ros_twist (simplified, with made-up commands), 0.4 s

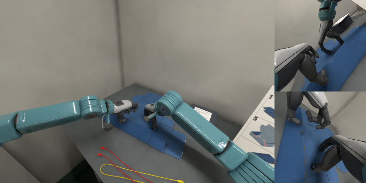R 627 1 817, 1 1 -100, 91 42 1, 62, tips 15 8 124, 21 85 125, 4 85 125. L 618 101 848, 28 -23 -93, -71 60 -37, 32, tips 14 -15 108, 16 -79 109, 6 -43 74. Base. Head 8 31. Camera 217 12 1244, 85 11 -52, 13 -99 0

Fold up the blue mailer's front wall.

right_twist: {linear: {x: 0.000, y: 0.000, z: 0.000}, angular: {x: 0.00, y: 0.00, z: 0.00}}
right_gripper: {position: 0.063}
right_thumb: {thumb_x: 0.000, thumb_y: 0.000, thumb_z: 0.000}
right_index: {index_x: 0.000, index_y: 0.000, index_z: 0.000}
right_middle: {middle_x: 0.000, middle_y: 0.003, middle_z: -0.001}
left_twist: {linear: {x: -0.024, y: 0.018, z: 0.003}, angular: {x: -0.01, y: 0.07, z: 0.17}}
left_gripper: {position: 0.032}
left_thumb: {thumb_x: 0.002, thumb_y: 0.003, thumb_z: 0.002}
left_index: {index_x: 0.000, index_y: 0.000, index_z: 0.000}
left_middle: {middle_x: 0.000, middle_y: 0.000, middle_z: 0.000}
cmd_vel: {linear: {x: 0.000, y: 0.000}, angular: {z: 0.000}}
head: {pan: 0.00, tilt: 0.00}
